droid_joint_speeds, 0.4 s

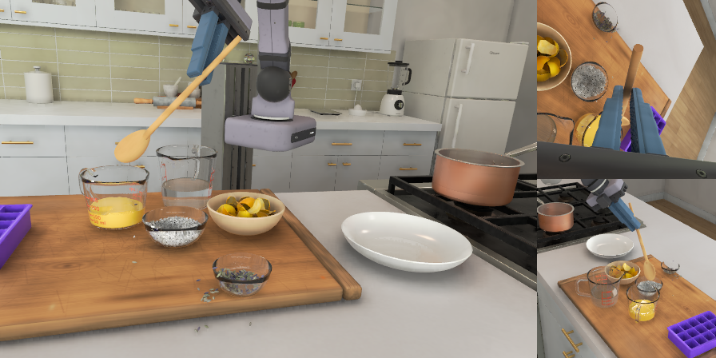R joints 74 15 88 2 36 112, 225 -567 283, 20 -62 -76, -20 -79 59, 10. Torso joints 847. Camera 630 -1089 303, -44 85 -27, 88 48 6

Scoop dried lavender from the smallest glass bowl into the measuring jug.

[0.20, 0.41, -0.43, 1.19, 0.29, -1.04, 1.00, 0.000]
